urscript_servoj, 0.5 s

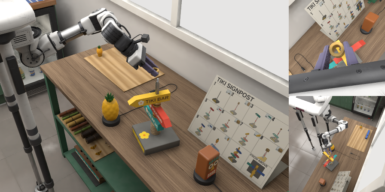R joints 13 108 72 100 113 91 -72, 553 -532 373, 55 -45 -70, -64 -77 0, 32. Torso joints 671. Base. Camera -100 -1319 1035, 48 63 -61, 80 -60 1
servoj([0.2227, 1.8906, 1.2628, 1.7409, 1.9713, 1.5924, -1.2603])
rq_move(181)
set_torso([0.671])
set_base([0.000, 0.000, 0.0000])

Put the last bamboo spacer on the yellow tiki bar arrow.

servoj([0.2407, 1.8443, 1.3318, 1.7442, 2.0365, 1.5426, -1.2891])
rq_move(254)
set_base([0.000, 0.000, 0.0002])
